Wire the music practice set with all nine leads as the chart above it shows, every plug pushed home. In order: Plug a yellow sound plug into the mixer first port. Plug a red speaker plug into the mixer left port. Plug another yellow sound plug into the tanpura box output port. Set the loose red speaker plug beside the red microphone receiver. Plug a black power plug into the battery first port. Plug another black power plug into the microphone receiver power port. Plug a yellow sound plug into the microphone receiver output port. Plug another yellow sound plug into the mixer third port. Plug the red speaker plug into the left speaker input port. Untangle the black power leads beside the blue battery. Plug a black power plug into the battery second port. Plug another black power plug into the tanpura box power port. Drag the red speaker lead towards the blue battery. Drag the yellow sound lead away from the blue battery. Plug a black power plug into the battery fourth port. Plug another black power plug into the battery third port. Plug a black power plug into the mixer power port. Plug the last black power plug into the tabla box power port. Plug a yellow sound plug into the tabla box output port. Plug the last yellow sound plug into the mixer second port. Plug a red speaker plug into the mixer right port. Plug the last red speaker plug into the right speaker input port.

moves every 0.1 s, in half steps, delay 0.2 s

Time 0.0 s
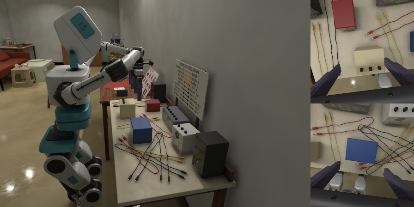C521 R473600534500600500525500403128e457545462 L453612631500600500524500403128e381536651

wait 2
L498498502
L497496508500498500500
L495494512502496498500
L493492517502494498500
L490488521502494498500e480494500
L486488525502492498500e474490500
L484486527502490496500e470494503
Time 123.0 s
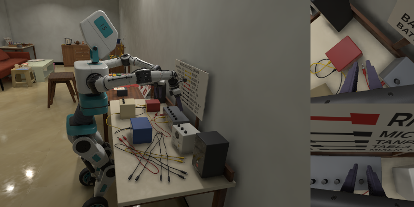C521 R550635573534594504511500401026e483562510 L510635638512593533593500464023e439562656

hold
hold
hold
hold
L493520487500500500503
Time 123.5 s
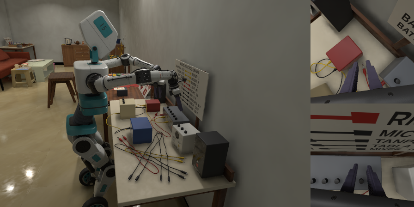C521 R549635573534594504511500401026e483562510 L509635637513593534593500464023e439562656

L488544473
L483572465
L483590467
L488582477e507534487
L495556490
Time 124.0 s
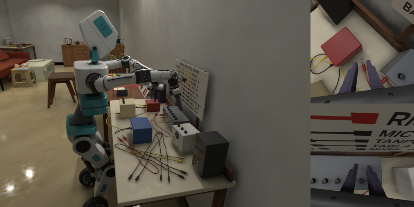C521 R549635573534594504511500401026e483562510 L506650631513593534593500464026e441569654

L500528498
hold
hold
hold
L502520500500490500500
L502542500500482500500
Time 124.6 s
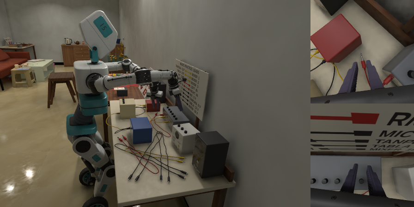C521 R549635573534594504511500401026e483562510 L506657629513593534593500464026e442573653

L502552500500484500500
L502552500
L500544500500496498500
Re500500500 L500532500e500530498
L500518500500500500500e500520500
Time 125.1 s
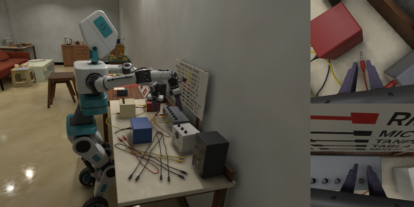C521 R549635573534594504511500401026e483562510 L506668629509593535597500474026e443581648

Le500510502
hold
hold
hold
hold
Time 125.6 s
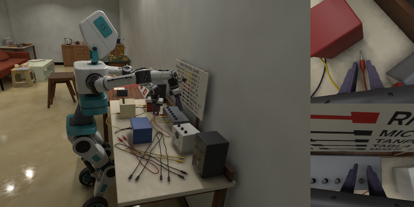C521 R549635573534594504511500401026e483562510 L506672629509593535597500475026e443585648

L500500500500500500474
hold
hold
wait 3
R497498512502500500500 L500486500
R491494535508500501500 L498458498500502500500
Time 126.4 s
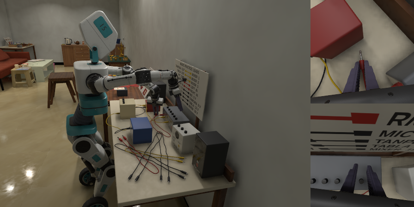C521 R549635573534594504511500401026e483562510 L506672629509593535597500475013e442585648

R482486566514500501500 L482430496496510500500
R476480594520500500500e507492530 L457410490490522503500e486424568
R470476615524502502500e507490537 L435408496488532505500e472416587
R467472623528502502500e508494541 L415418514489538507500
R467474627528500500500e508500543 L405434541491540509500
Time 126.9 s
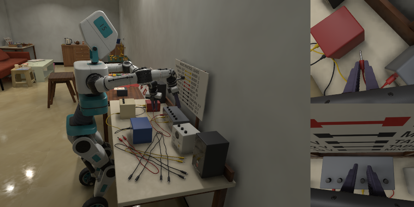C521 R545632590533593515510512401026e485561516 L500655628513595529593499463013e439569663

R467472629530500499500e506500546 L406452569497536506500
R467472627530502499500 L416468590498532504500
R467470625530502499500 L429482605500530504500
R467472627528500500500 L444494617500528504500
R469472627528500498500e499502560 L457504624500526504500e398510589
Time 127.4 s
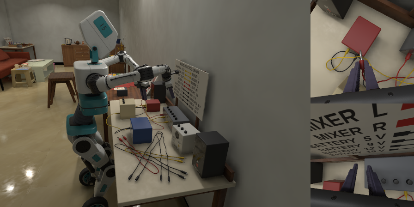C521 R536624625534586539508538408026e487562530 L476641645519596519575498434013e419559694

R469470627530500497500e496500563 L467510627502524502500e396516575
R469468625530500497500e494504563 L477516629504524500500e399524561
R469470625530502497500e490508567 L491528625504528498500e408532548
R469470625530502495500e486510571 L513542619505534493500e425536535
R469470625530500493500e481514576 L529558604507536489500
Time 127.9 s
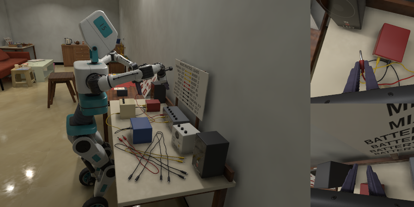C521 R528617657535574558509559420026e486562545 L467643675522596515559500419013e396563712

R469470625530500493500e475518581 L546574584507532487500
R471478623530502495500e467522585 L551574560505524490500
R471490621530502495500 L547560534
R477508598524502494500 L535538513
R487528557514502495500
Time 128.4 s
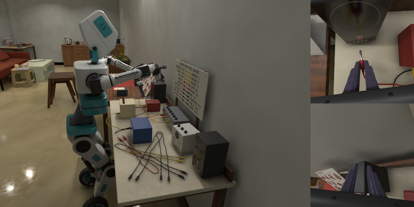C521 R519609691538554575510578438026e479567567 L476659701533594511533500406013e386574718

R498532522 L506502497
R500518504504500498500
hold
R502500500
hold
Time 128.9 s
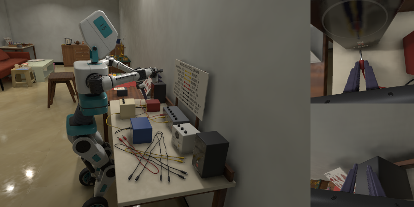C521 R516614706540544580512584448026e474576578 L481664703534593511532500405013e390576717

hold
hold
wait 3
R502500502500498500500
R502500504500496500500 L502498500500496500500
hold
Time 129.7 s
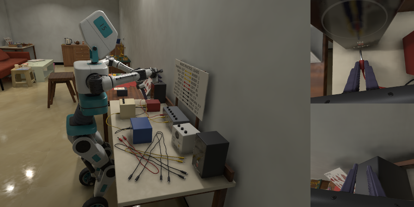C521 R516614706540544581512585448026e474576578 L481664703534593511532500405013e390576717

hold
L500500500
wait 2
R500512500 L510502497502500498500
R500522500 L520502496
R500526500 L522502500500500498500
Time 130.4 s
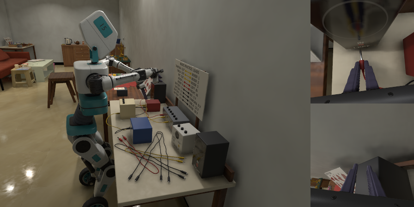C521 R516615706539544581513585448026e474577579 L481664703534593512534500406013e391576716

R500522500 L518500504500500498500
R500516500 L515500507
L515502507
L510502505
hold
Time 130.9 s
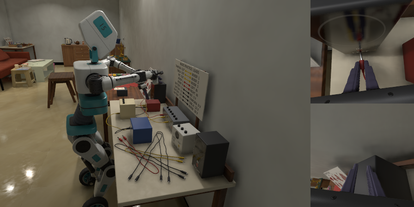C521 R516618706539542582514585449025e474579579 L486664703535593513534500406013e395577715

hold
hold
L510500503500500498500
L521500508
L523500508
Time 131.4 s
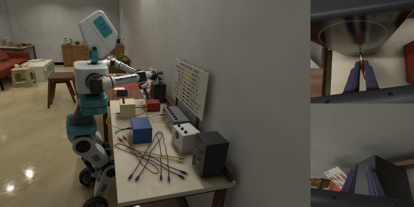C521 R516618706539542582514585449025e474579579 L487664704535593513534500406014e395577715

L523500510500502500500
L519500506500500498500
L514500505504498496500
L514500505503500494500
hold
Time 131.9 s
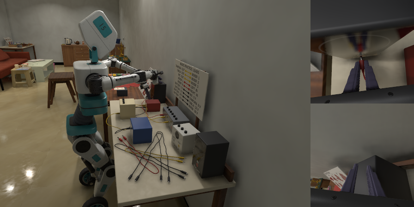C521 R516618706539542582514585449025e474579579 L489664704534593512534500406013e398578714

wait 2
L519502506
L523500508
L527500510500500498500
L527500510
L525502508503498492500
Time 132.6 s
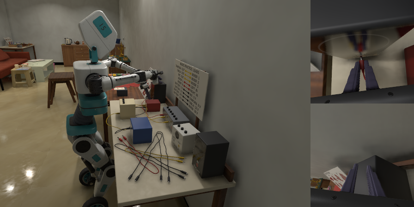C521 R516618706539542582514585449025e474579579 L490664705534593512533500406013e399578713

R500516500496498502500
hold
L518500504501500494500
hold
R500516500
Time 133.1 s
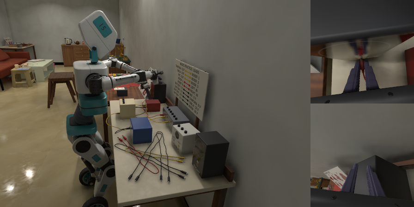C521 R516618706539542582514585449025e474579579 L491664705534593512534500406013e399578713

L519502506
hold
L525502508
L529500509500500496500
Le513494493
Re498496502 L518502504501500494500
L516502505
L516502505501500494500
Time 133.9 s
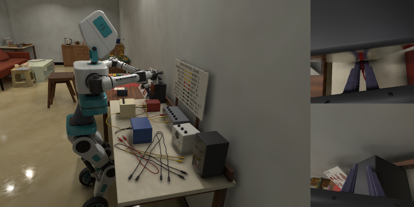C521 R516618706539542582514585449025e474579579 L492664706533594511533499406013e400577712

hold
hold
L514502505501500494500
hold
L516502505502500498500
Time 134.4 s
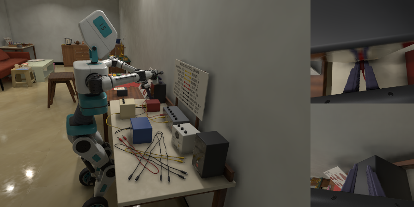C521 R516618706539542582514585449025e474578579 L493664706534593512533500406013e401577712

L519500506500500500500
L521502506500500496500
L521502506501500492500
hold
hold
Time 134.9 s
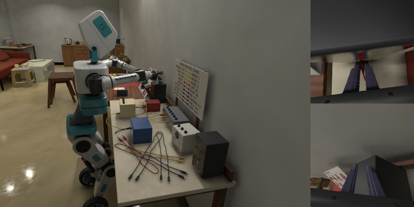C521 R516618706539542582514585449025e474578579 L493664706533594512533500406013e401577712

L508502501500500496500
L498502498500500498500
L496502496
hold
L498502496498500502500
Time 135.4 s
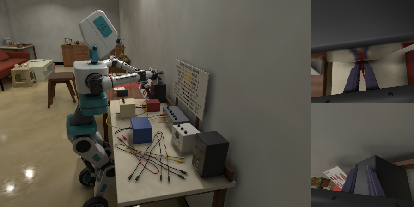C521 R516618706538543582514585449025e474578579 L493664706534593513534500406013e400577712

hold
hold
L496502496500500502513
hold
hold
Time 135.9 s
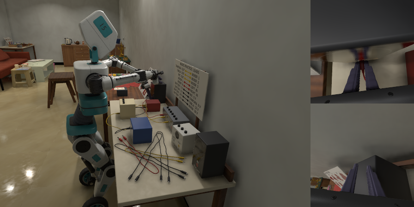C521 R516618706538543582514585449025e474578579 L493664706534593513534500406013e400577712

hold
R500512500 L500500502
R500490500 L492482501
R502466498 L478458500498498500500
R505452486494502501500 L450438502500492500500
